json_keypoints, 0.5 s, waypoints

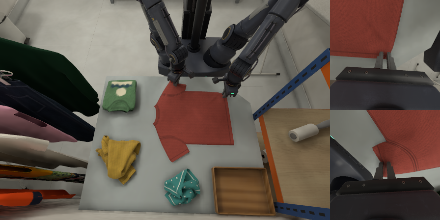R 285 -118 15, 1 0 -100, 85 -52 0, 10. L 355 146 14, 0 0 -100, -100 -1 0, 10. Base. Camera 830 -150 817, -42 -3 -91, -3 100 -2
{"right": {"points": [284.7, -117.9, 134.6, 272.4, -109.9, 14.5, 298.3, -125.9, 14.7]}, "left": {"points": [354.4, 145.4, 134.4, 339.4, 145.8, 14.3, 369.6, 146.0, 14.4]}, "base": [0.0, 0.0, 0.000]}

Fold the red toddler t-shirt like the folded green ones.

{"right": {"points": [290.5, -121.7, 133.1, 279.1, -114.2, 13.1, 302.5, -128.6, 13.2]}, "left": {"points": [360.0, 145.4, 131.9, 346.2, 145.9, 11.9, 373.4, 146.0, 11.8]}, "base": [0.0, 0.1, 0.000]}
